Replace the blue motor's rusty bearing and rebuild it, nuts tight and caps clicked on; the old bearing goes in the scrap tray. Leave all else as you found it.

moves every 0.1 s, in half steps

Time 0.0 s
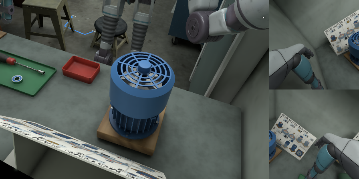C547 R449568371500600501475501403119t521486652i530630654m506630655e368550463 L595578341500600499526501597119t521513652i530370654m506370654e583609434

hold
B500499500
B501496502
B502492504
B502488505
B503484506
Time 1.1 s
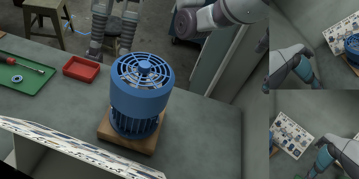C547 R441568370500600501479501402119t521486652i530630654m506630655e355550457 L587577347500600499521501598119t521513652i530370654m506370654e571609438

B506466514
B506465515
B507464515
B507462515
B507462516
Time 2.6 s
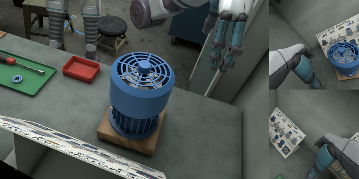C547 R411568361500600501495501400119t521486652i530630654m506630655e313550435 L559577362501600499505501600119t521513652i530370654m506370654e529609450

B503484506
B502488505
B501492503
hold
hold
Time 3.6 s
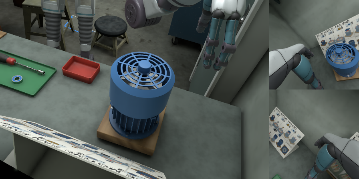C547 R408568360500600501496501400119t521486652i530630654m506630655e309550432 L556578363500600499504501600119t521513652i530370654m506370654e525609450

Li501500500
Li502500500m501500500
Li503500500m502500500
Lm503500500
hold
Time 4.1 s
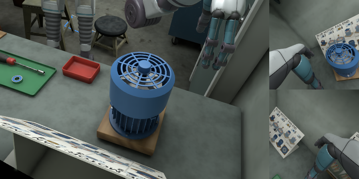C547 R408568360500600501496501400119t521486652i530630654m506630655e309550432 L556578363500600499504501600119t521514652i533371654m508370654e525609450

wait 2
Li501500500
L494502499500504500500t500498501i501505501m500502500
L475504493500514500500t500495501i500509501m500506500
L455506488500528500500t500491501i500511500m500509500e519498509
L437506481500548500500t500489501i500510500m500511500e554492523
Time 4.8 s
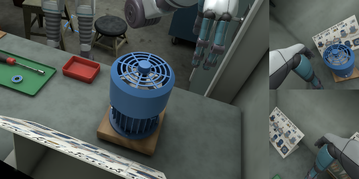C547 R408568360500600501496501400119t521486652i530630654m506630655e309550432 L551578361501600499515501599111t521510653i533380655m509376654e526609451

L430508481500562500500t500489501i500510500m500511500e576480527
L430510481500568503500i500510500m500511500e582468522
L430510481501570504500i500511500m500511500e582458515
L428510478501570504500t500499498i500511500m500511500e575448505
L428508478499564506500t500495499i500511500m500511500e560446494
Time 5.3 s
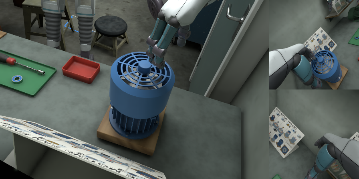C547 R408568360500600501496501400119t521486652i530630654m506630655e309550432 L532581356502600500570498572083t522498654i534396655m509393654e547599455

L437508484499548506500t500492499i500511500m500511500e540456491
L453508489501532504500t500490500i500505500m500511500e523472491
L475502493t500489500i500505500m500505500e510486493
Lt500489500i500503500m500505500
Lt500489500
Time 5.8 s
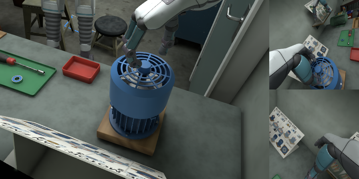C547 R408568360500600501496501400119t521486652i530630654m506630655e309550432 L521582353501600500586499551056t522484653i534408655m509406654e553592453

Lt500495499i500504499m500504499
Lt500501500i500501500m500501500
L500500500t499500500
Lt500498500m500501500
Lt501482498i499508499m500508498
Lt500498500i500499500m501500500
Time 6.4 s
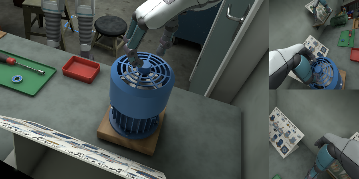C547 R408568360500600501496501400119t521486652i530630654m506630655e309550432 L521582353500600500586500552043t522475653i533411654m509411654e553592453

Lt500501500i500498500
Lt499506501m500495501
L500500500500502500500
hold
hold
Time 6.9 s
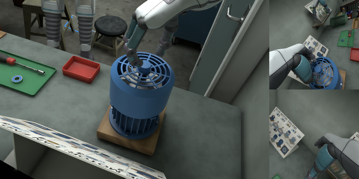C547 R408568360500600501496501400119t521486652i530630654m506630655e309550432 L521582353500600500586500551046t521475653i533409654m509408654e553592453

hold
L497518502e516500516
L494536505e528500529
L496540505e520504528
L500530503
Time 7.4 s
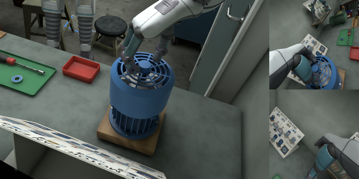C547 R408568360500600500496500400119t521486652i530630654m506630655e309550432 L521589354500600500586500551046t521475653i533409654m509408654e557592457

L500518500
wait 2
L500500500
Lt500497500i500501500m500501500
Lt500494500i500504500m500505500
Lt500494500
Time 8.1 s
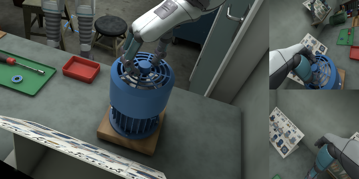C547 R408568360500600501496501400119t521486652i530630654m506630655e309550432 L521590354500600500586500551042t521473653i533410654m509410654e557593458

Lt500495500i500504500m500505500
Lt500496500i500504500m500505500
Lt500496500i500504500m500505500
Lt500496500i500504500m500505500
Lt500496500i500504500m500505500
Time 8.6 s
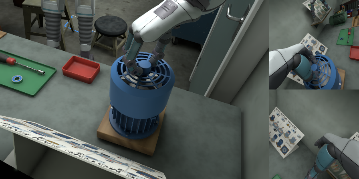C547 R408568360500600501496501400119t521486652i530630654m506630655e309550432 L521590354500600500586500551028t521466653i533417654m509418654e557593458

Lt500501500i500504500m500505500
Li500504500m500499500
Li500504500m500499500
Li500505500
Lt500494499i500502499m500503499
Lt501485496i499505498m500508497
Lt501483496i499506498m500509497
Lt502481495i499509498m499509497
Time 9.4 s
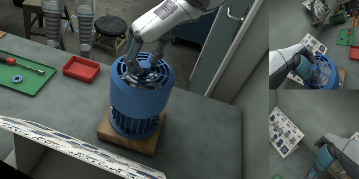C547 R408568360500600501496501400119t521486652i530630654m506630655e309550432 L521590354500600500586500551023t521464653i534422654m509420654e557593458

Lt502479494i498510497m499511496
Lt502477493i498511496
Lt502476493i498512496m500512496
Lt503474492i498513496m500513495
L500498500t503476493i498512497m500512496
L500492500
L500484500
L500478500t502474492i498513496m499513495
L500468500t503471490i498514495m499515494
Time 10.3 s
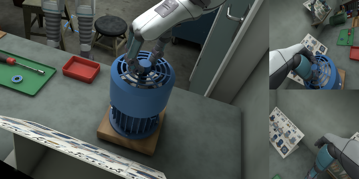C547 R408568360500600501496501400119t521486652i530630654m506630655e309550432 L521588354500600500586500551022t522464653i534423655m509421655e557592457

L498464501t503472491m499514494
L498452501t502475491i498513495m499513494e519470489
L500436500t503471490i498514495m499514494e532452487
L502428499t503468488i497515494m499516493e526452481
L500432500t503467488i497516494e523454484
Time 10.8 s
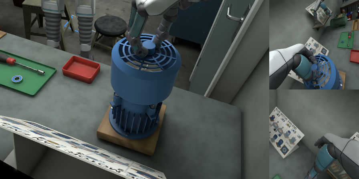C547 R408568360500600501496501400119t521486652i530630654m506630655e309550432 L521574354500600500586500551021t522464653i534423654m509421655e562583453

L500444500e526454491
L500466500e520470498
hold
hold
hold
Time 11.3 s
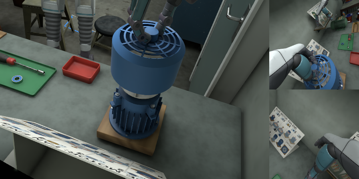C547 R408568360500600501496501400119t521486652i530630654m506630655e309551432 L520567354500600500586500551021t522464653i534423654m509421655e566577452

hold
hold
hold
hold
hold
L513482493500498500500
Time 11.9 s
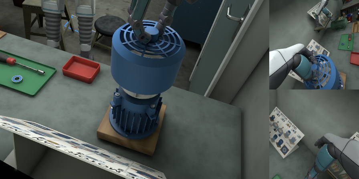C547 R408568360500600501496501400119t521486652i530630654m506630655e309550432 L521566354500600500586500551021t522464653i534423654m509421655e566577452

L529464482500496500500
L551452468500492500500
L570458457500490500500
L583478450499488498500
L587506447499486498500
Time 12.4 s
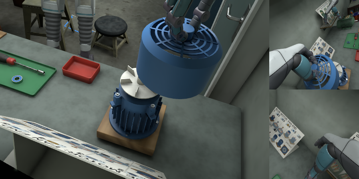C547 R408568360500600501496501400119t521486652i530630654m506630655e309550432 L538558343500600500581500558021t522464653i534423654m509421655e567567446

L584536449499486498500
L576558455499484498500
L564576462499484498500
L555586467498484497500
L546594472498484497500
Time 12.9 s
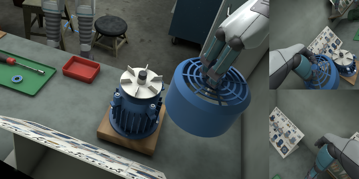C547 R408568360500600501496501400119t521486652i530630654m506630655e309550432 L556576332500600501572500569021t522464653i534423654m509421655e567567447

L540598476499482498500
L533602481499482498500
L528604485496484498500
L523608488496486498500
L517608490499488498500
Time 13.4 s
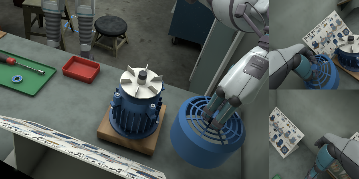C547 R408568360500600501496501400119t521486652i530630654m506630655e309550432 L564604327500600500561500579021t522464653i534423654m509421655e565576451

L510606493499490498500
L505600496499490498500
L503584500
L500562500
L500540500499498498500
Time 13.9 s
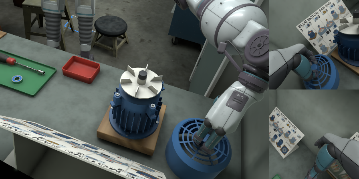C547 R408568360500600501496501400119t521486652i530630654m506630655e309550432 L565626326500600500557500582021t522464653i534423654m509421655e562584454

L500526503
L500512503
L500504500
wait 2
Lt502475491i498512496m499513494
L500502500t501491498i499504499m500504498
Lt500501500i500499500m500499500
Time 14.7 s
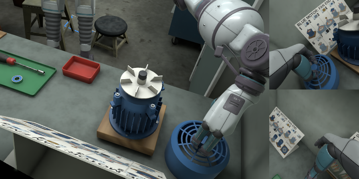C547 R408568360500600501496501400119t521486652i530630654m506630655e309551432 L565628326500600500556500583023t522465653i534422655m509421654e561585455

hold
Li500499500m500499500
Lt500501500i500499500
Lt500502500i500497500m500497500
L500500500t500506500i500492500m500493500
Lt500510500i499487500m500489500
Lt500512500i499487500
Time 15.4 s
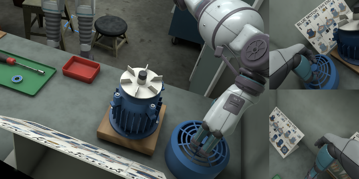C547 R408568360500600501496501400119t521486652i530630654m506630655e309550432 L565628326501600500556500583042t521473653i534411654m509411654e561585455

Lt500506500m500495500
Lt500501500m500499500
L500496500t500495500i500501500m500502500
L500480500t500493500i500506500m500505500
L498458501500502500500i500510500
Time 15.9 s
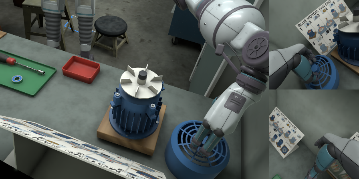C547 R408568360500600501496501400119t521486652i530630654m506630655e309551432 L565625326501600500556500583041t521472653i533409654m509412654e562585455

L491436504500506500500t500496500i500506500m500505500
L479422512500510500500t500496500i500504500m500505500
L464418521500514500500i500503500
L451422531501518502500i500502500m500501500
L439430539501522502500t501488497i500507499m500506498
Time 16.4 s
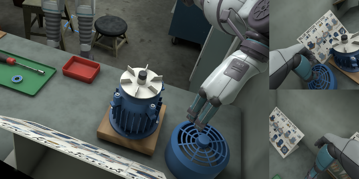C547 R408568360500600501496501400119t521486652i530630654m506630655e309550432 L556604332501600499566500575030t521468653i533416654m509417654e565581456

L432438542501522502500t500499500i501500500m500501500
L424446545501522502500t500492498i500504499m500504499
L422452546502524503500t499505501i500498500m500497501
L422460549502524503500
L420464550502522503500i500498501
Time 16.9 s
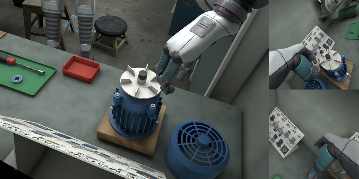C547 R408568360500600501496501400119t521486652i530630654m506630655e309550432 L536591345501600499580500560027t521465653i534418654m509418654e567582459

L422472549503518500500
L427482543503514500500
L443494534502510503500
L462504522502506503500
L481506511
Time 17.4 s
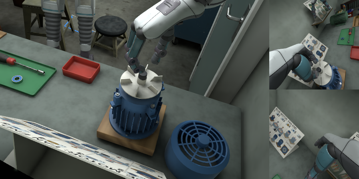C547 R408568360500600501496501400119t521486652i530630654m506630655e309550432 L521588354501600500586500551029t521466653i534417655m509417654e566585461

hold
hold
hold
hold
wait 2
L500514500
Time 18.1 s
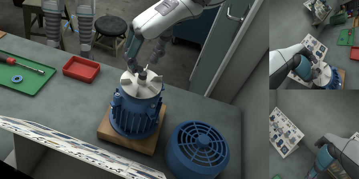C547 R408568360500600501496501400119t521486652i530630654m506630655e309550432 L521589354500600500586500551029t521466653i534417655m509417654e566585461

L498526501
L498536501
L500536500
L500532500
L500524500
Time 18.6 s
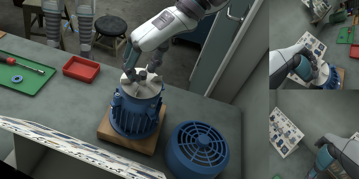C547 R408568360500600501496501400119t521486652i530630654m506630655e309550432 L520597354500600500586500551029t521466653i534417655m509417654e566588463

L500512500
hold
hold
Lt500499501i500502500m500501500
Lt500496501i500506500m500505500
Lt500495500
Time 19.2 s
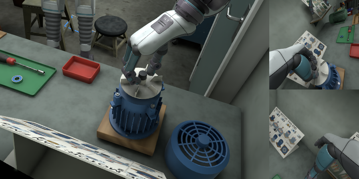C547 R408568360500600501496501400119t521486652i530630654m506630655e309550432 L520599354500600500586500551026t521466654i534420655m509419654e565589464

Lt500494500i500506500m500505500
Lt500494500i500506500m500505500
Li500506500m500505500
Lt500501500i500506500m500502500
Lt501491497i499504498m500504498
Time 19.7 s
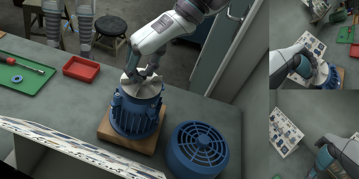C547 R408568360500600501496501400119t521486652i530630654m506630655e309550432 L520599354500600500586500551014t521461654i534428655m509424655e565589464

Lt503473490i498511495m499511494
Lt505458482i496518492m499518491
Lt506455478i496520491m499520490
hold
Lt506457479m498522489
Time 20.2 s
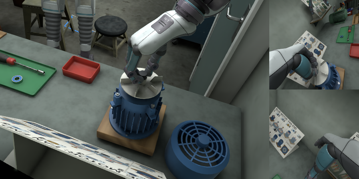C547 R408568360500600501496501400119t521486652i530630654m506630655e309550432 L521599354500600500586500551010t522457653i533429654m509425654e566589464

Lt505461482i497518492m498520490
L499500498t506457479i496520491m499522489
Lt506458479
hold
L499496498i497519492
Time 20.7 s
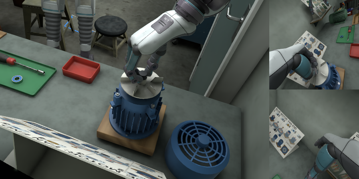C547 R408568360500600501496501400119t521486652i530630654m506630655e309550432 L521599355500600500586500551010t521458653i533430654m511424655e566589464

L499490498
L499488498
L499486498i495517493m496523488
L497484500
L497488500
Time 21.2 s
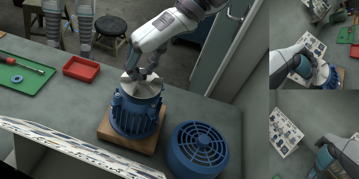C547 R408567360500600500496500400119t521486652i530630654m506630655e309550432 L521597354500600500586500551009t521457653i534430654m511424655e566588464

L499494498
L500494497i496519492m496524487
L502486499
L501478502
L500482503
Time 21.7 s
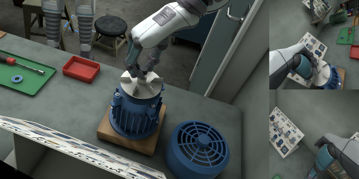C547 R408568360500600501496501400119t521486652i530630654m506630655e309550432 L521593354500600500586500551010t521457653i534430654m513424655e566587462

Lt506460481i496517492
Lt505466485i497514494m495521489
Lt504470488i497512495m495519490
hold
Lt504470488m497518491
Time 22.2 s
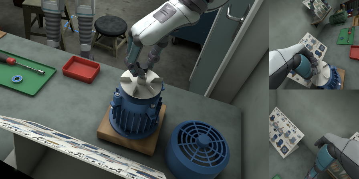C547 R408568360500600501496501400119t521486652i530630654m506630655e309550432 L520593354500600500586500551009t522457653i534430654m509425654e566587462

hold
Lt504468487i497513495
hold
hold
L494492516500504500500t501476491i498511496m501515494
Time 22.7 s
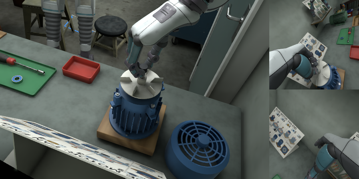C547 R408568360500600501496501400119t521486652i530630654m506630655e309550432 L520593354500600500586500551008t524455652i533429654m507425654e566587462

L491486539500510500500t499483494i499508497m501512495
L488492565500516500500t498489496i499505498m501509496
L492506585500522500500t498490497i499504499m500508497
L508526590501528502500t498491497i499503499
L525542583501532502500t498492498i499502499m500507497
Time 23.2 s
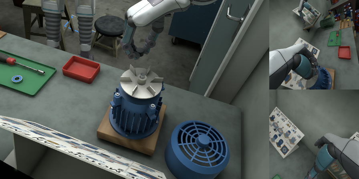C547 R408568360500600501496501400119t521486652i530630654m506630655e309550432 L519593372501600499593500536010t522457653i534429654m508424655e572588474

L541560564501534502500t498493498i499501499m501506497
L553572546503536500500t498494499
L557582531503538500500t499495498i500500501e503506525
L554586520503540500500m500505498
L548592512503538500500t500494499i500501500
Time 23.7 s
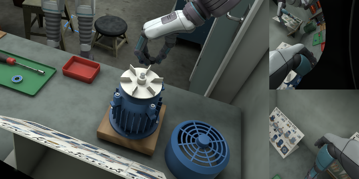C547 R408568360500600500496500400119t521486652i530630654m506630655e309550432 L532613384500600499600500502012t521459653i534428655m509424654e576590485

L540596508502536499500t500495499
L532598507502534499500m500504499
L524598502502532499500e496500488
L516596501500526497500e502492486
L510588500499520498500e495500489
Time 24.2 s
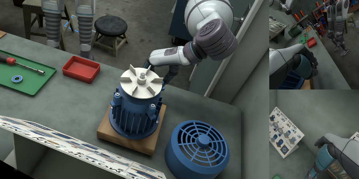C547 R408568360500600501496501400119t521486652i530630654m506630655e309551432 L540639385500600500596500472013t521459653i534428655m509424655e574590482

L504572502500512500500
L501554502
L501538502
L500522500499500498500
L500512500
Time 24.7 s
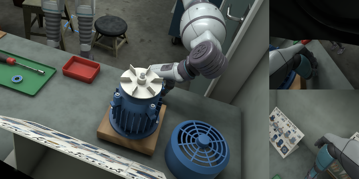C547 R408568360500600501496501400119t521486652i530630654m506630655e309550432 L541653386500600500594501467013t521459653i534428655m509424655e572593481

L500504500
hold
hold
hold
Lt500497500i500501500m500503499
Lt500499500i500501500m500501500
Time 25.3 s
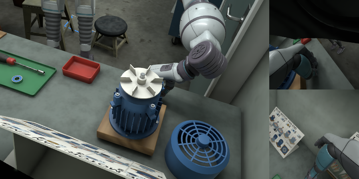C547 R408568360500600501496501400119t521486652i530630654m506630655e309550432 L541653385500600500594500467013t521459653i534428655m509424655e572593481

Lt500501500i500499500m500499500
hold
Lt500501500i500499500m500499500
Lt500502500i500498500m500499500
Lt500505500i500496500m500497500
